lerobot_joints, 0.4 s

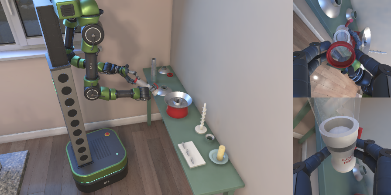R joints 13 -15 97 45 -77 -42, 489 -131 810, 77 59 -23, 47 -28 84, 39, tips 0 -29 145, 12 28 146, -12 27 146. L joints -41 -28 113 144 -11 22, 398 -55 889, 67 -48 -56, 26 -56 79, 40, tips 0 28 145, 12 -28 146, -12 -29 147. Torso joints 633. Base. Camera -201 -1447 1806, 36 73 -58, 89 -45 -1
{"right_j1.pos": 13.0, "right_j2.pos": -14.7, "right_j3.pos": 97.3, "right_j4.pos": 44.5, "right_j5.pos": -76.6, "right_j6.pos": -41.7, "right_grip.pos": 31, "right_thumb_x.pos": 0.0, "right_thumb_y.pos": -28.6, "right_thumb_z.pos": 144.7, "right_index_x.pos": 11.5, "right_index_y.pos": 28.4, "right_index_z.pos": 145.9, "right_middle_x.pos": -11.5, "right_middle_y.pos": 27.4, "right_middle_z.pos": 145.7, "left_j1.pos": -40.7, "left_j2.pos": -27.8, "left_j3.pos": 113.1, "left_j4.pos": 143.9, "left_j5.pos": -11.0, "left_j6.pos": 21.6, "left_grip.pos": 32, "left_thumb_x.pos": 0.0, "left_thumb_y.pos": 28.2, "left_thumb_z.pos": 144.8, "left_index_x.pos": 11.5, "left_index_y.pos": -28.5, "left_index_z.pos": 146.5, "left_middle_x.pos": -11.5, "left_middle_y.pos": -29.3, "left_middle_z.pos": 146.6, "t1.pos": 632.7, "forward.pos": 0.0, "left.pos": 0.0, "turn_left.pos": 0.0}

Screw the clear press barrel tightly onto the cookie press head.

{"right_j1.pos": 13.0, "right_j2.pos": -14.7, "right_j3.pos": 97.4, "right_j4.pos": 44.6, "right_j5.pos": -76.6, "right_j6.pos": -41.7, "right_grip.pos": 19, "right_thumb_x.pos": 0.0, "right_thumb_y.pos": 2.2, "right_thumb_z.pos": 133.3, "right_index_x.pos": 11.5, "right_index_y.pos": 1.2, "right_index_z.pos": 136.3, "right_middle_x.pos": -11.5, "right_middle_y.pos": 1.4, "right_middle_z.pos": 136.3, "left_j1.pos": -39.9, "left_j2.pos": -26.8, "left_j3.pos": 112.2, "left_j4.pos": 133.4, "left_j5.pos": -12.3, "left_j6.pos": 29.4, "left_grip.pos": 20, "left_thumb_x.pos": 0.0, "left_thumb_y.pos": 8.0, "left_thumb_z.pos": 138.7, "left_index_x.pos": 11.5, "left_index_y.pos": -9.8, "left_index_z.pos": 140.7, "left_middle_x.pos": -11.5, "left_middle_y.pos": -10.3, "left_middle_z.pos": 141.7, "t1.pos": 632.8, "forward.pos": 0.0, "left.pos": 0.0, "turn_left.pos": 0.0}
